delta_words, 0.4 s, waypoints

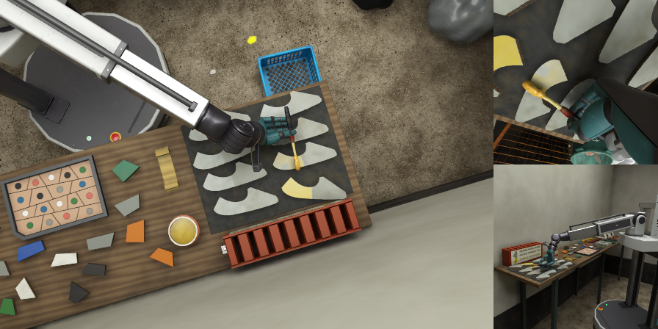R 116 1296 205, 92 33 18, -36 93 12, 6, tips 14 36 122, 21 58 122, 5 57 123, -13 57 119, -27 53 107. Base. Camera 2144, 0 100 9, 100 0 0

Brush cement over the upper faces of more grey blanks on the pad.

R left 52 up 1 away 24 tipaway 0 close 6t502516493i500492498m500494497r500498499l499500500 B500500500
